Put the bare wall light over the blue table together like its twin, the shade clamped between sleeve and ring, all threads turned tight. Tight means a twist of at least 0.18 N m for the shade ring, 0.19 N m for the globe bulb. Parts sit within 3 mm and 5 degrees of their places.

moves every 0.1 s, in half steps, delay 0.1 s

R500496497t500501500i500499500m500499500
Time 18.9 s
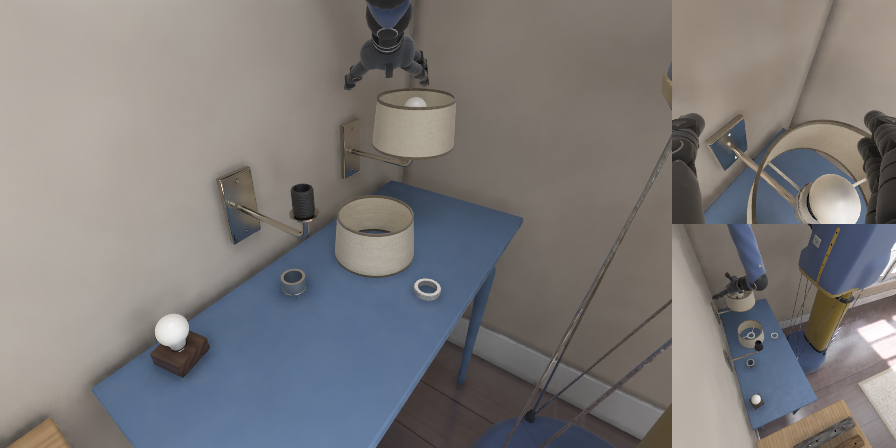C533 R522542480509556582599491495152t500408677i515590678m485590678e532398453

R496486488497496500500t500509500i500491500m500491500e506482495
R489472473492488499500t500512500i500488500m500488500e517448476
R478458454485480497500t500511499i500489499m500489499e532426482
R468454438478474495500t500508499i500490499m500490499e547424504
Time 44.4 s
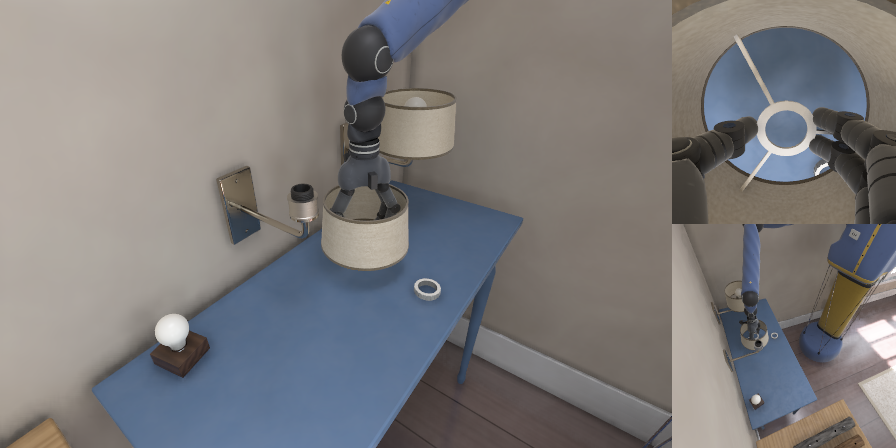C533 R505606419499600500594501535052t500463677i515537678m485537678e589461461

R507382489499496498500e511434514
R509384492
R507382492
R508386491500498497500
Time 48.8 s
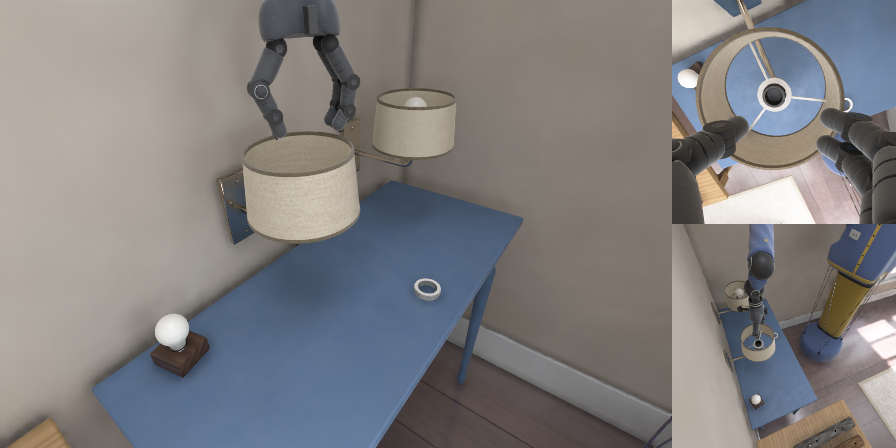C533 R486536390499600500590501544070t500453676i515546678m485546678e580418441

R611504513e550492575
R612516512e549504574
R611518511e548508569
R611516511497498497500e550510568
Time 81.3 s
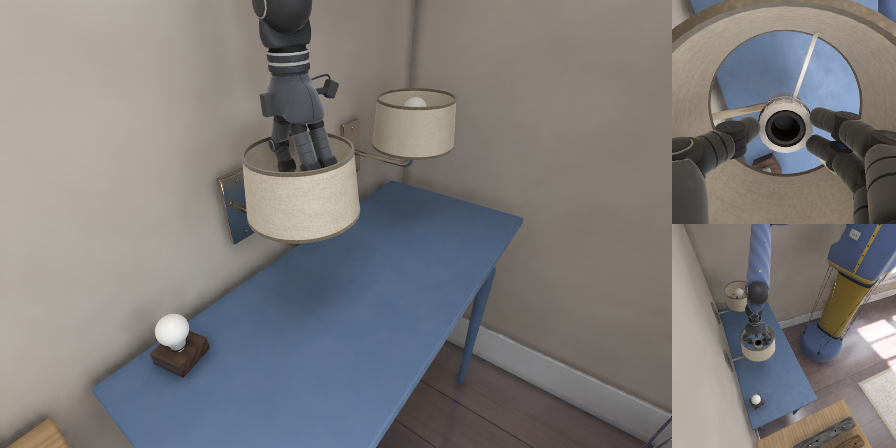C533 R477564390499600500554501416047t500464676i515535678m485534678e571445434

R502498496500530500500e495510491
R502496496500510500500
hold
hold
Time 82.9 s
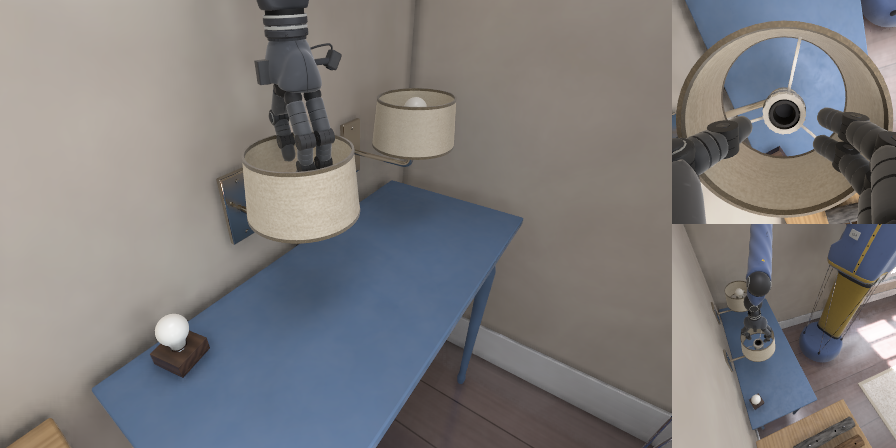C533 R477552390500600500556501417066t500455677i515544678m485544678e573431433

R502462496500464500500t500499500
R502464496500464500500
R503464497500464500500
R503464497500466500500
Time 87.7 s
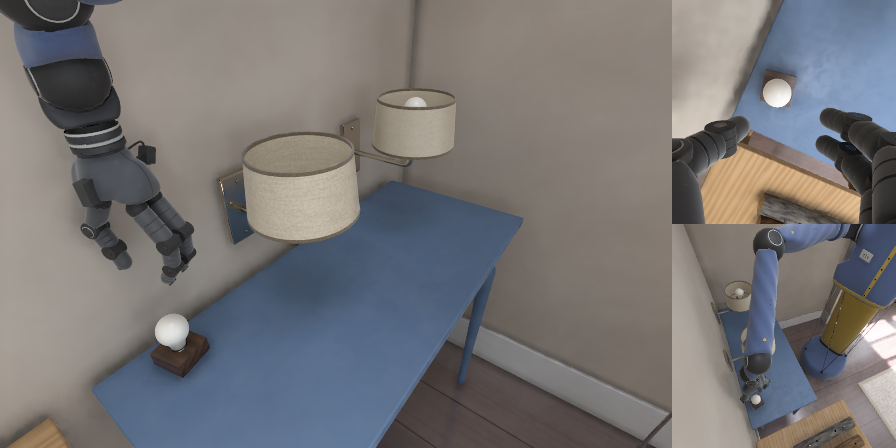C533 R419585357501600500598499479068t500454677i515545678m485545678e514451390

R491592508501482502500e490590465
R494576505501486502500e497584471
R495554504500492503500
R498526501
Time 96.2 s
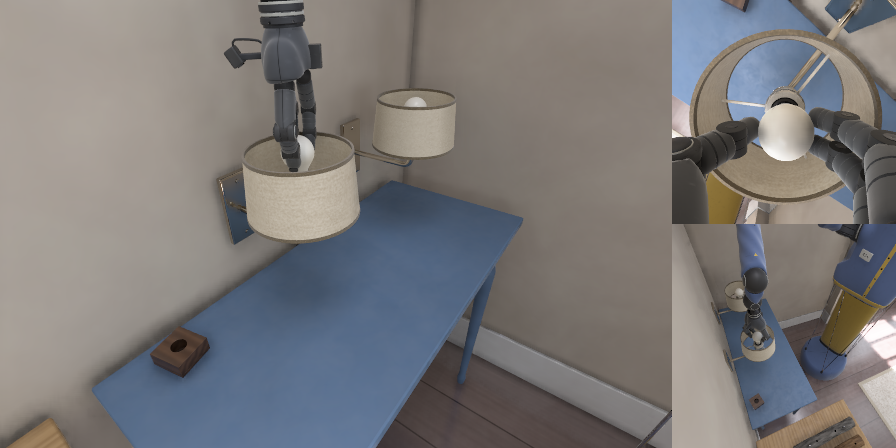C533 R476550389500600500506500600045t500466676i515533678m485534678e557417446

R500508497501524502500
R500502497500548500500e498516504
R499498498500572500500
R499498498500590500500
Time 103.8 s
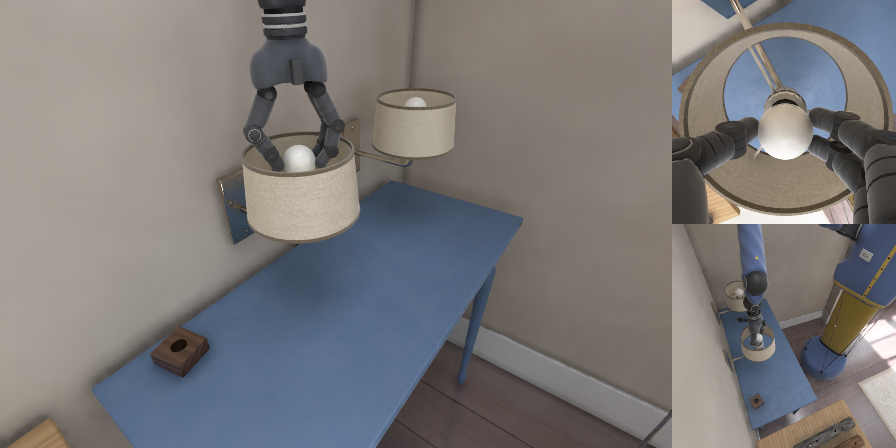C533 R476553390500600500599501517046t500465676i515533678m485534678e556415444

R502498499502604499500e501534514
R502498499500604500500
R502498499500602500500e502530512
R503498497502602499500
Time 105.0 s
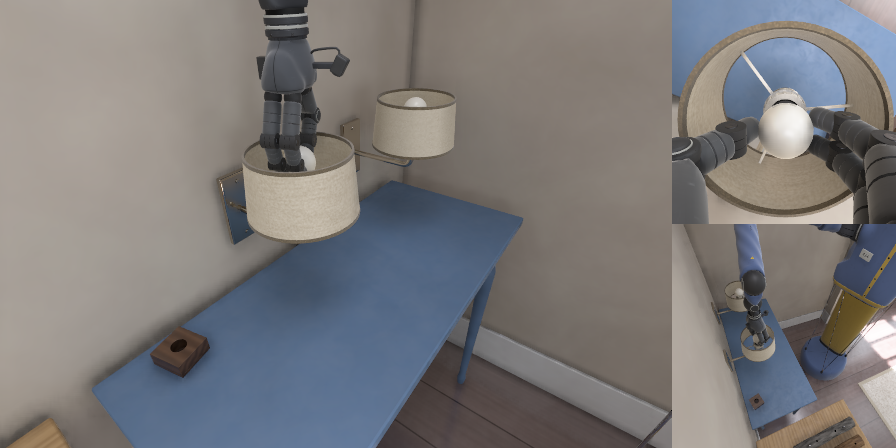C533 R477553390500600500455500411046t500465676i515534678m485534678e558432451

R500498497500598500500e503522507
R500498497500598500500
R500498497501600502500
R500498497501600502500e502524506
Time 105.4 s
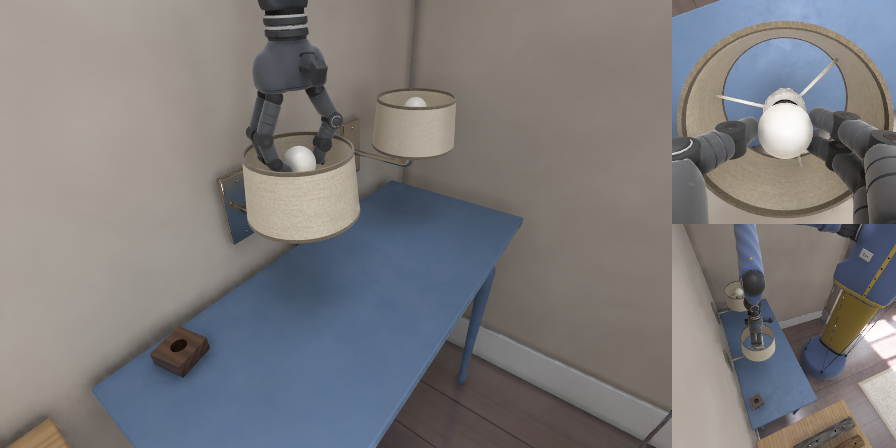C533 R477554389500600500407500463046t500465676i515533678m485534678e559437453

R500498497500600500500
R500498497500592500500t500507499i500495499m500495499e500504500
R500498497500576500500t500501500i500499500m500499500e498478494
R500496497500552500500t500499500i500502500m500502500e494468489
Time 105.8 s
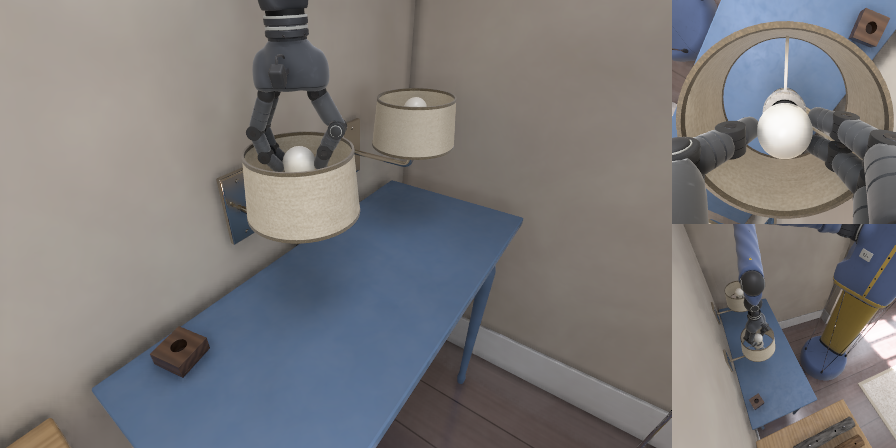C533 R477554389500600500405500530046t500464676i515533678m485533678e559436453

R502496499500524500500t500498500i500503500m500503500
Rt500498500i500503500m500503500
R503498497
hold
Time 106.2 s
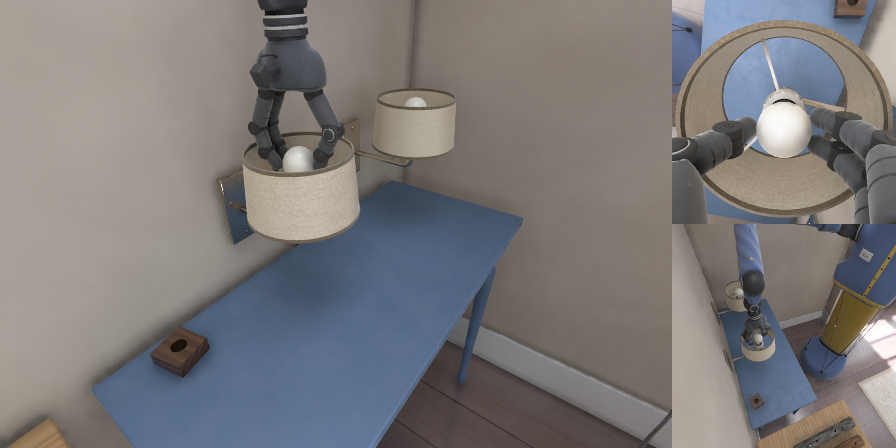C533 R477554390500600500411500546052t500462676i515535678m485536678e559434452

Ri500501500
hold
R502496496i500502500m500501500
hold
R502496496t500499500
Rm500501500
R503496497
R503496497500498500500
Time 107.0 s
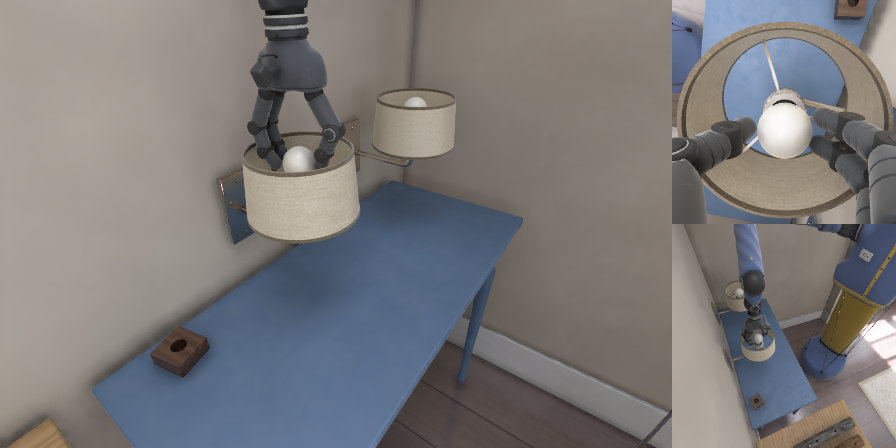C533 R477553389500600500411500546055t500460676i515538678m485538678e559434452

R503496497500480500500
R502496496501456502500
R500496497501430502500e494488492
R502498499500412500500
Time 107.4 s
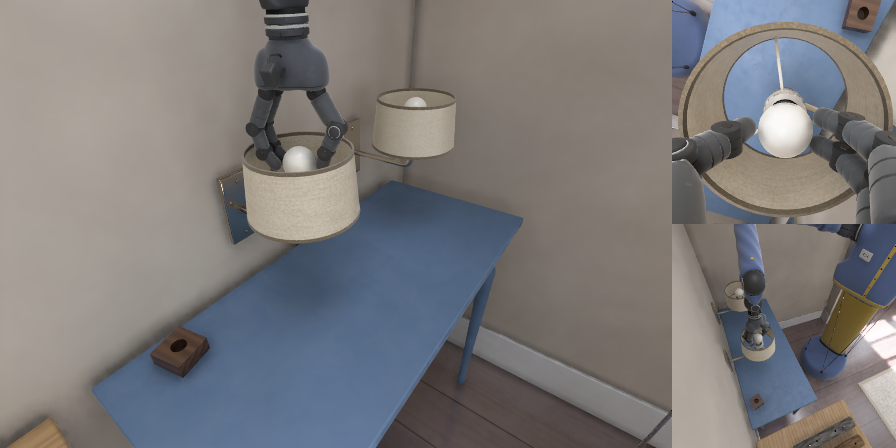C533 R477553389499600500403499525055t500460676i515538678m485538678e559433452

R502496499500404500500e495478491
R502496499500402500500
R500496497500402500500e494480489
R503498497500402500500
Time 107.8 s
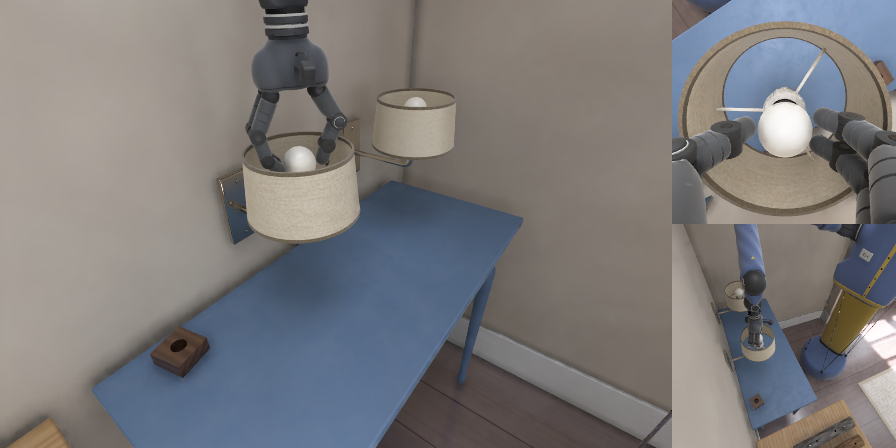C533 R477553390500600500414500450055t500460676i515538678m485538678e558427450

R500496497500402500500e495480491
R502496499500400500500e497474490
R500496497500398500500
R500496497500396500500e497476490
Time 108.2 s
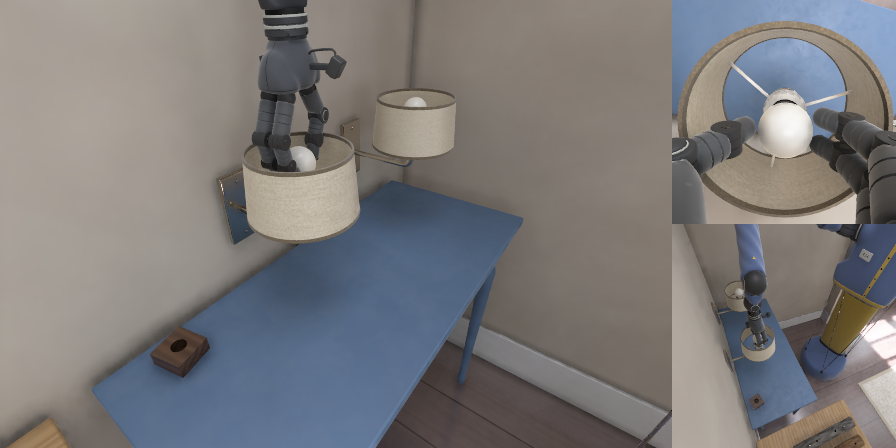C533 R477553390500600500469500405055t500460676i515538678m485538678e557422448

R502498496500396500500
R500496497498398501500e494476487
R502498496500398500500
R500496497500398500500e492476483
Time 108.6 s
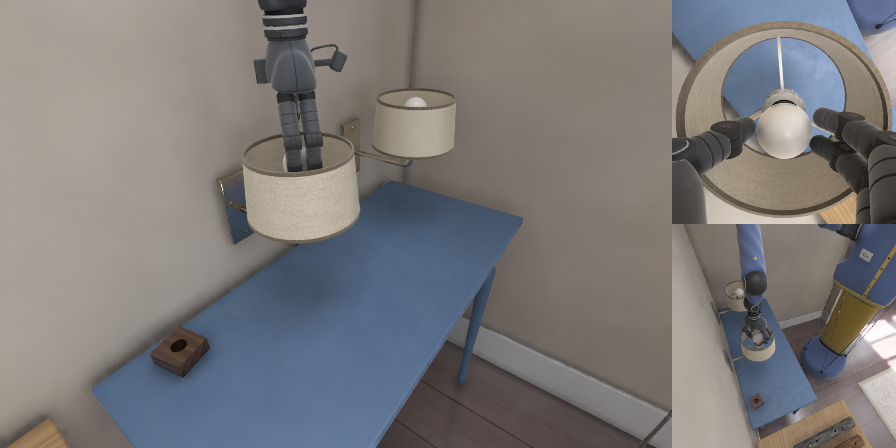C533 R477553390500600500534500406055t500460676i515538678m485538678e556418445

R502498496500398500500
R502496496498398501500e493474482
R502496496498396501500
R502496496500396500500e492470478
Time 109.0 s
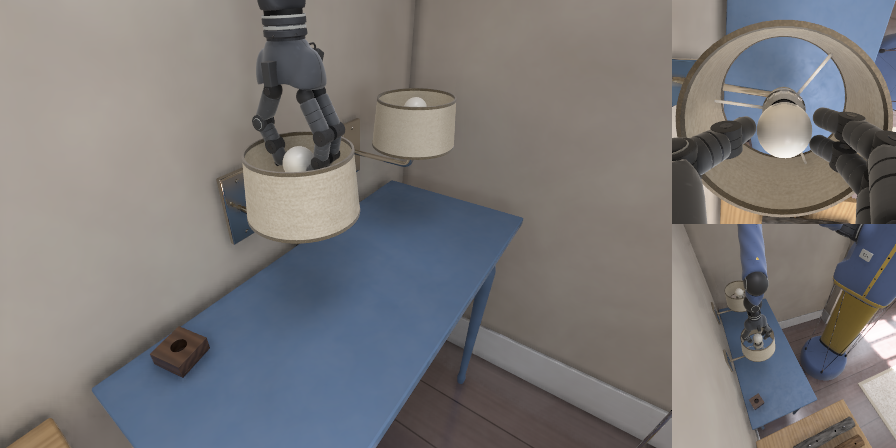C533 R477553389500600500593500463055t500460676i515538678m485538678e555410441

R502496496500398500500
R502496496498398501500e492472478
R502496499498398501500
R502496499501398502500
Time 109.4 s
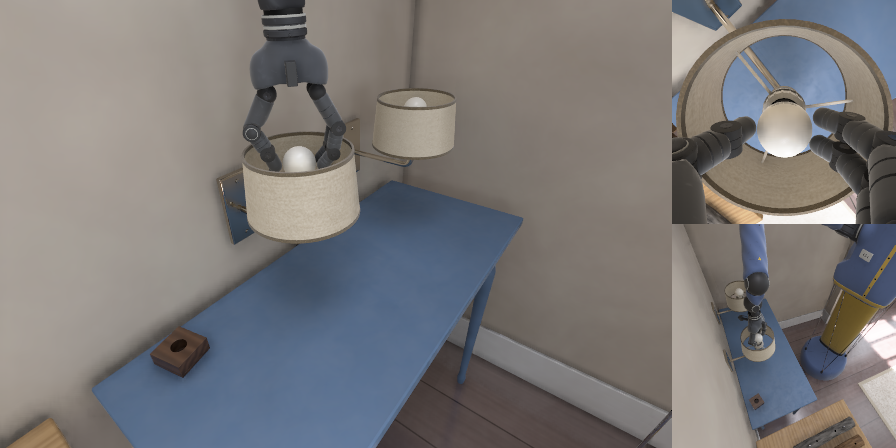C533 R477553389500600500596500527055t500460676i515538678m485538678e554404437

R503498497500398500500e490472472
R502496496498396501500
R502496496498404501500t500505500i500495500m500496500e493486482
R502496496500422500500e498512507
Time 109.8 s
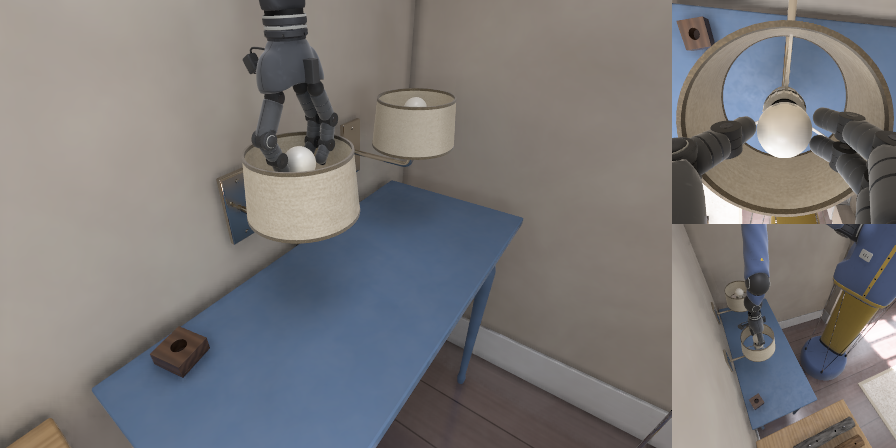C533 R477553389500600500545500589054t500461676i515537678m485538678e552397430

R503498497500446500500m500496500e502528522
R502498499500470500500t500500501i500500501m500501500e504532525
R502498499500498500500t500504499i500496499m500498499e504538527
R502498496500528500500t500510498i500493499m500494499e504540527
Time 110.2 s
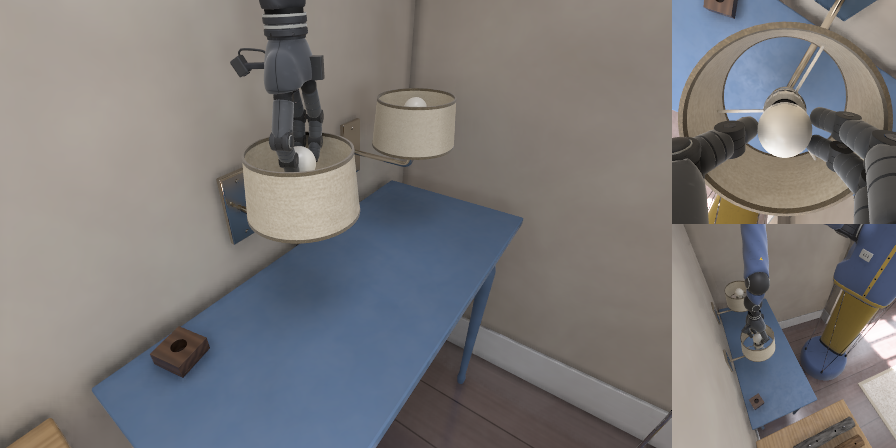C533 R477553389500600500522500598049t500463677i515535678m485535678e553402435

R502498496500558500500t500513496i500490497m500491498
R502498499502584499500t500512497i500491498
R502498499502598499500t500513497i500490498m500491499
R502498499503604500500e503534520
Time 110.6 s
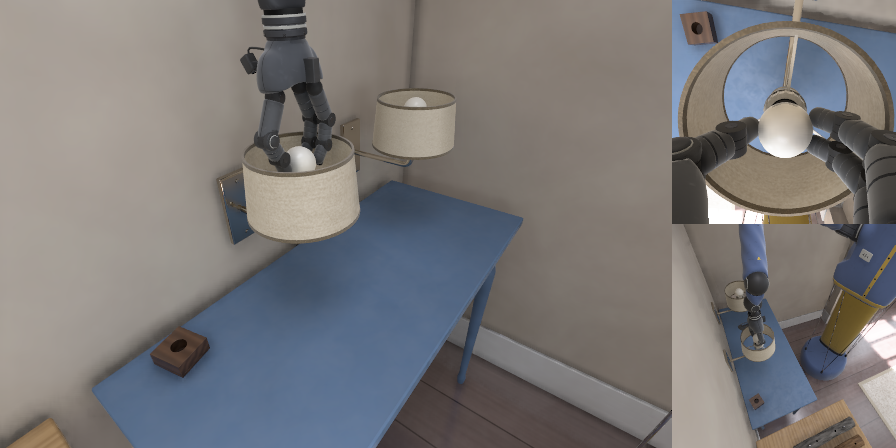C533 R476553389500600500570500572046t500465676i515534678m485533677e555409440

R503498497501604502500
R503498497500604500500m500491498
R502498499502604499500e501536517
R502498499502604499500
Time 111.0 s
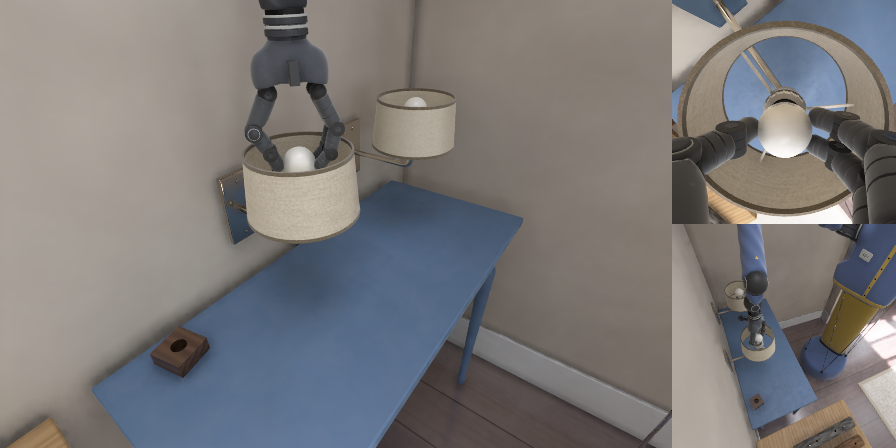C533 R476553389499600500599501514046t500465676i515533678m485533678e556414444

R502498496502604499500e500532513
R503498497500604500500
R503498497500602500500e502530512
R503498497502602499500
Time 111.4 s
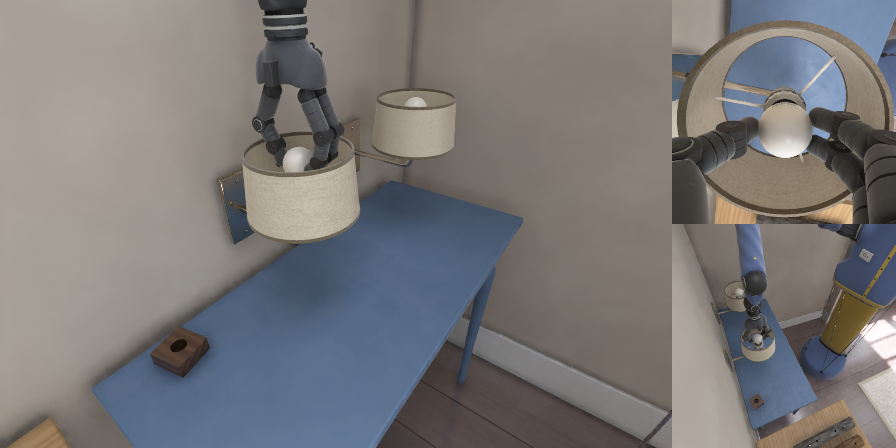C533 R477554390499600500581500442046t500465676i515533678m485533678e557420447

R503498497502600499500
R503498497500600500500e503530510
R503498497500600500500
R503498497500600500500
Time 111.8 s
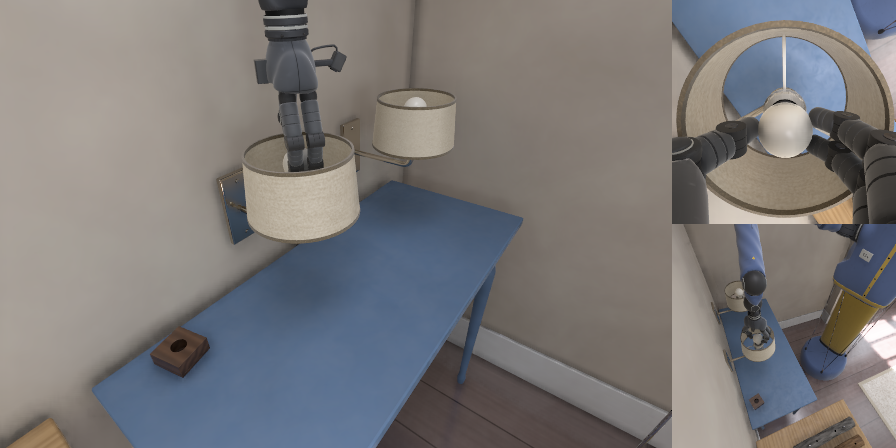C533 R477554390499600500513500401046t500465676i515533678m485533678e558427450

R503498497500598500500e502526509
R502498496502598499500
R502498496502600499500
R502498496500600500500e499530506
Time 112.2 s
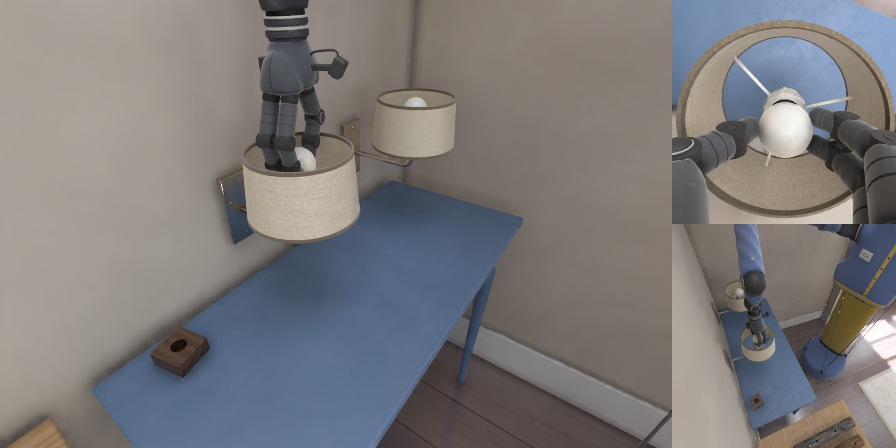C533 R477554390500600501444500417046t500465676i515533678m485533678e558432451

R502498496500600500500
R503498497500598500500e502524506
R502498496500598500500
R502498496500600500500e501524504
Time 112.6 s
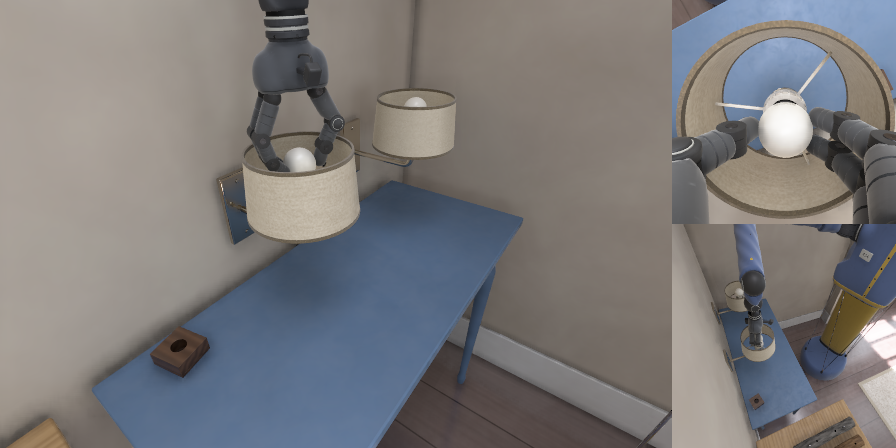C533 R477554389500600500403500474046t500465676i515533678m485533678e559437453

R502498496500600500500t500512497
R502498496500588500500t500506499i500496499m500496499e500502500
R502498496500572500500t500499500i500501500m500501500e497472493
R502498496500546500500t500498500i500502500m500502500e494468489
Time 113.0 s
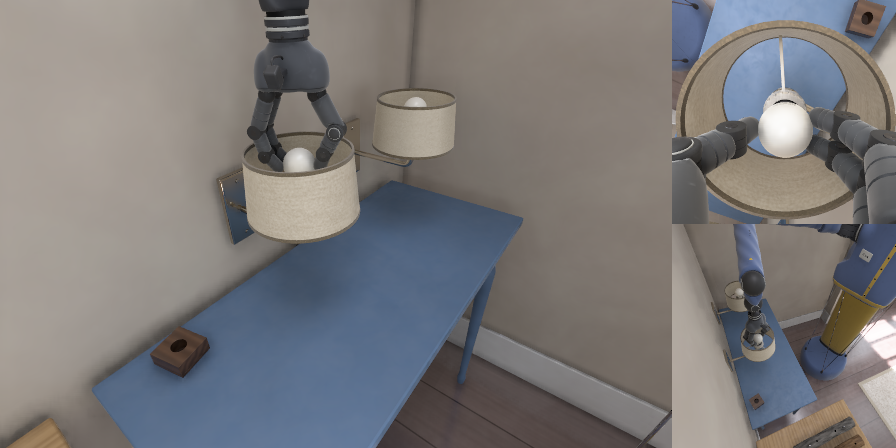C533 R477554389500600500407500537047t500464677i515534678m485534678e559436453

R500498497500520500500t500497500i500503500m500503500
Rt500497500i500503500m500503500
hold
Ri500502500
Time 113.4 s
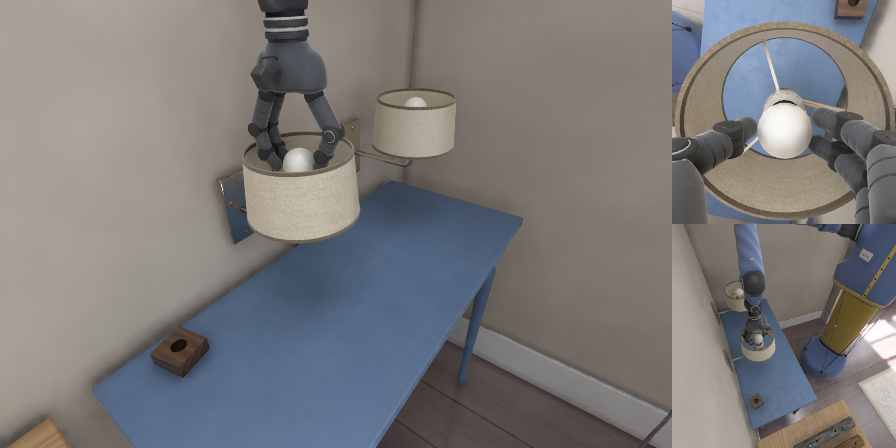C533 R477554389500600500411500545053t500461677i515537678m485537678e559434452

Rt500499500
R502496496500494500500
R502496496500474500500m500501500
R503498497500452500500
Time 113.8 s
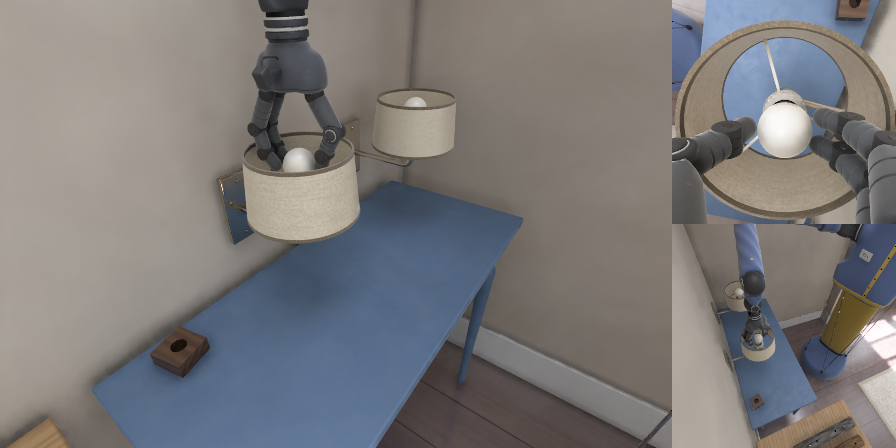C533 R477554389500600500409500542055t500461677i515538678m485538678e559434452

R503498497500426500500e495488494
R502498499500410500500
R500496497501402502500e495478491
R502496499501402502500
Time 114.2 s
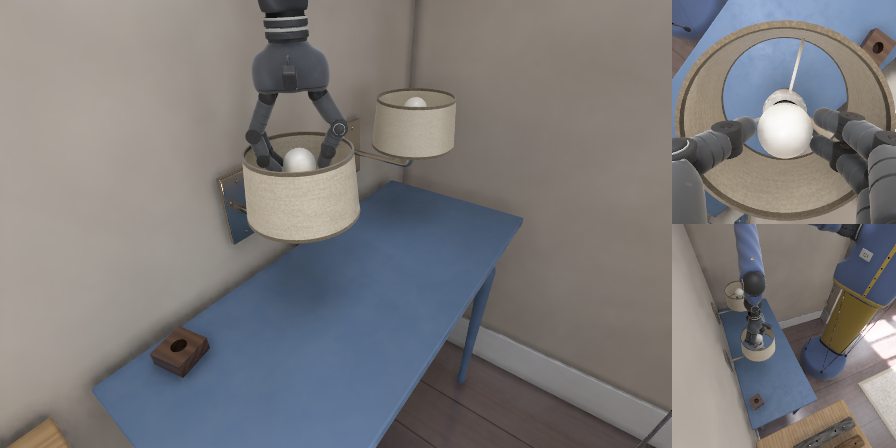C533 R477554390500600500401500488055t500460677i515538678m485538678e558431451

R500494497500400500500e494480489
R502496499500400500500
R500496497500398500500e497474490
R502498496500398500500
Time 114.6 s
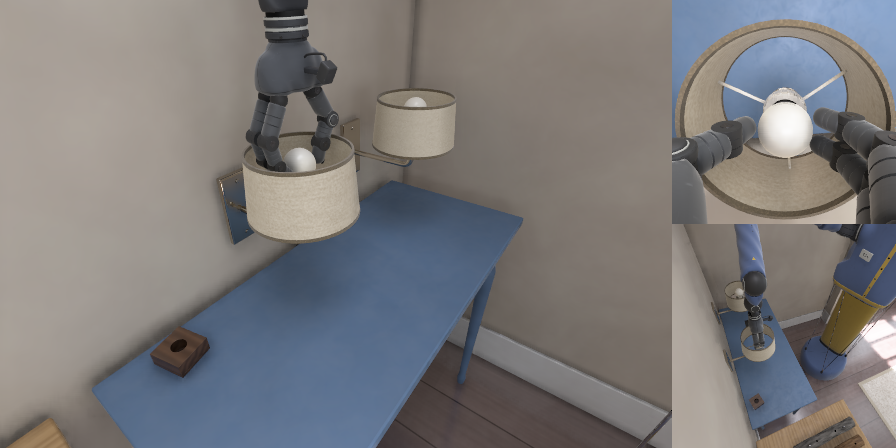C533 R477554390500600500442500419055t500460677i515538678m485538678e557424449

R500496497500398500500e496474488
R502498499500398500500
R500496497500396500500e496474488
R502496496500396500500
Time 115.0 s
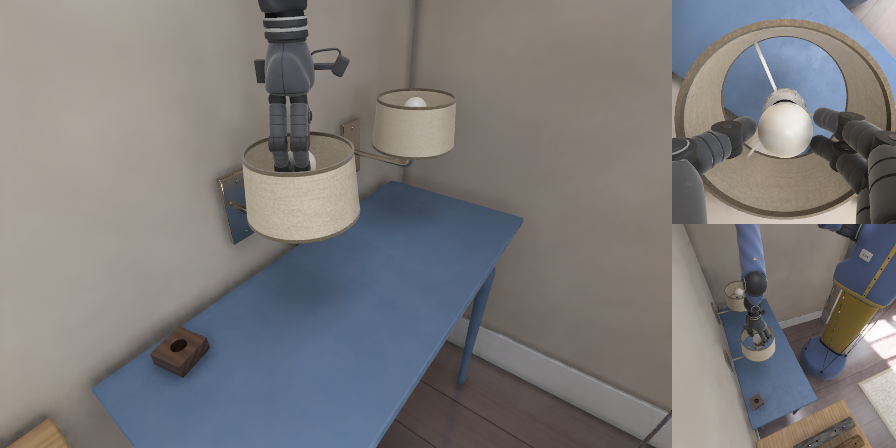C533 R477554390500600500513500401055t500460677i515538678m485538678e556419446

R502496496500398500500e492474483
R500496497500398500500
R502496496500398500500e493474482
R502498496500398500500
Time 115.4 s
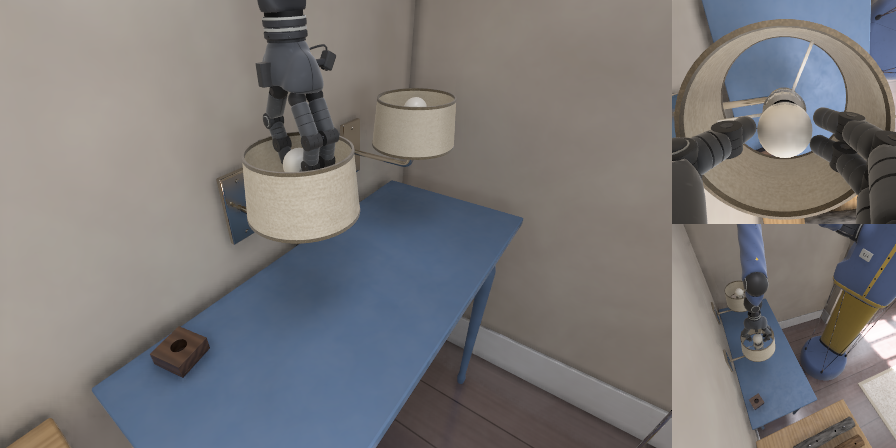C533 R477554390500600500577500436055t500460677i515538678m485538678e555412442

R502496496498396501500e494470479
R500496497498396501500
R500496497500398500500
R502498496500398500500e490476478
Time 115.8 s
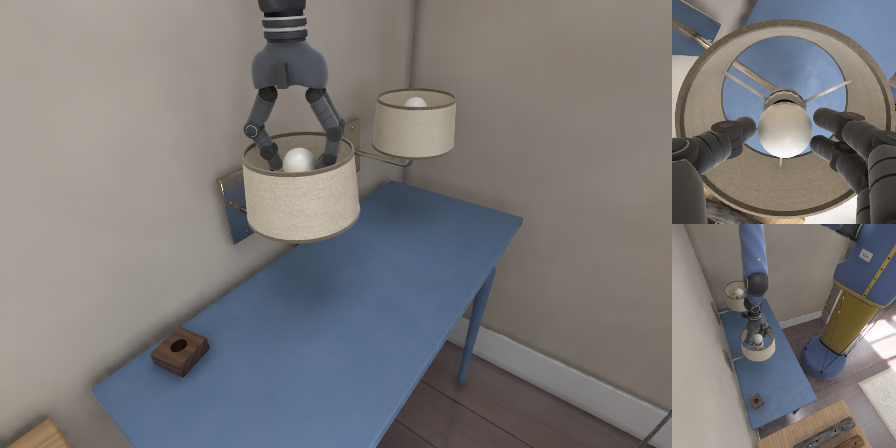C533 R477554389500600500600500496055t500460677i515538678m485538678e554407439

R502496496500398500500
R502496496498398501500e491472473
R503496497498396501500
R503496497500398500500t500502500i500498500m500499500
